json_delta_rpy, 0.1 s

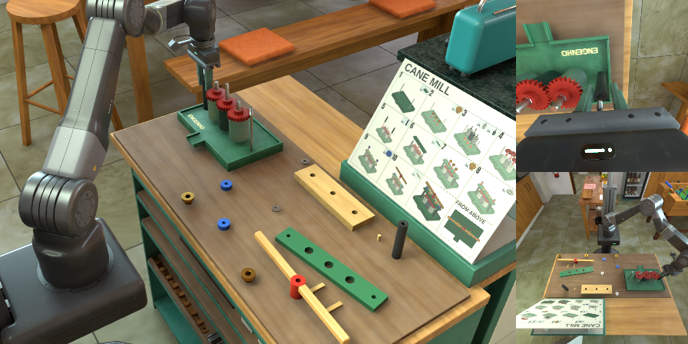R 612 397 120, 0 0 -100, 0 100 0, 32. Base. Camera -90 -961 1019, 43 65 -63, 84 -54 1

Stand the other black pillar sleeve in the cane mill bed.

{"arm": {"position": {"x": -0.3, "y": -1.7, "z": -0.2}}}
